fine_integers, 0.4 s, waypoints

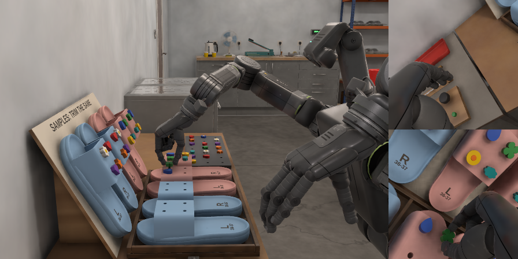R 580 -110 94, 0 0 -100, 100 -2 0, 7, tips 15 32 125, 15 63 126, 6 45 64, -10 42 58, -21 41 52. L 359 419 185, 0 0 -100, -100 0 0, 96, tips 15 12 123, 21 -106 124, 4 -106 125, -13 -107 122, -28 -104 102. Base. Camera 530 908 432, -2 -97 -24, -100 2 0
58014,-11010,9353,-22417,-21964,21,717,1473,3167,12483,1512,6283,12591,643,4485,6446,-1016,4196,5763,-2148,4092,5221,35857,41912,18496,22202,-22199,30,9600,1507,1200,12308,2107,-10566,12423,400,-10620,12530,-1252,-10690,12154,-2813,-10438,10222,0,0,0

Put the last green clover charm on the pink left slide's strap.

58012,-11022,8645,-22445,-21938,45,0,1522,3315,12434,1562,6028,12541,635,4443,6469,-1027,4221,5756,-2102,4088,5218,35860,41929,18489,22197,-22195,19,9600,1507,1199,12309,2107,-10565,12424,400,-10619,12530,-1252,-10690,12154,-2813,-10438,10222,-11,1,-1
